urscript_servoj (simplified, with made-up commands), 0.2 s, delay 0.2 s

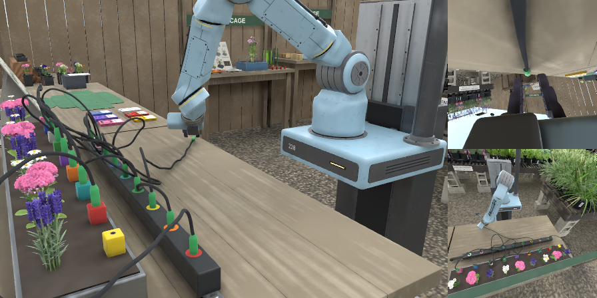R joints -2 52 -31 122 -53 31 -44, 387 -268 29, -35 -59 -73, 86 -51 0, 24. Torso joints 516. Base. Camera 886 800 352, -47 -83 -30, -87 49 0
servoj([-0.0432, 0.9009, -0.5360, 2.1283, -0.9332, 0.5486, -0.7622])
rq_move(170)
set_torso([0.516])
set_base([0.000, 0.000, 0.0000])

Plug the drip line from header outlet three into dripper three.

servoj([-0.0266, 0.9481, -0.5414, 2.1191, -0.9344, 0.5049, -0.7246])
set_base([0.000, 0.000, 0.0001])
